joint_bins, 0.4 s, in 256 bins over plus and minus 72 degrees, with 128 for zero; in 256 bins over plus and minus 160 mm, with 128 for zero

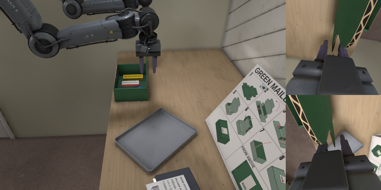R joints 13 -4 -9 88 4 -102 -83, 502 -152 1016, -1 5 -100, 100 -3 -1, 40. L joints 14 -4 -5 87 1 -102 -86, 508 170 1017, -1 -5 -100, -100 2 1, 33. Torso joints 661. Base. Camera 461 -926 1455, 2 80 -59, 100 -4 -3

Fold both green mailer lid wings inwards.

128 128 128 128 128 128 128 1 128 128 128 128 128 128 128 0 128 128 128 128
